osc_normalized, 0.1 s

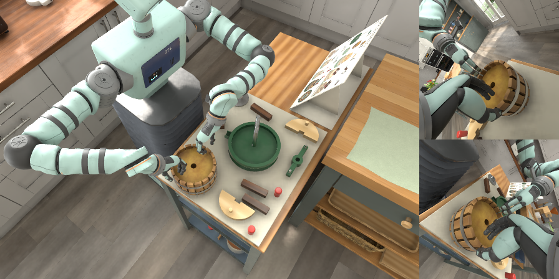R 415 -262 137, 20 -11 -97, 10 99 -9, 28, tips 13 19 105, 20 60 105, 5 59 105. L 426 -111 138, 12 2 -99, 6 100 2, 27, tips 12 -20 104, 20 -60 105, 5 -60 105. Base. Camera 793 -448 1016, -37 35 -86, 75 65 -6

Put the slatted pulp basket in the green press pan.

[-0.001, 0.004, -0.047, 0.000, 0.000, 0.000, 0.31, 0.000, 0.000, 0.000, 0.000, 0.000, 0.000, 0.000, 0.000, 0.000, -0.007, 0.000, -0.047, -0.007, 0.012, -0.014, 0.31, 0.000, 0.000, 0.000, 0.000, 0.000, 0.000, 0.000, 0.000, 0.000, 0.000, 0.000, 0.000]
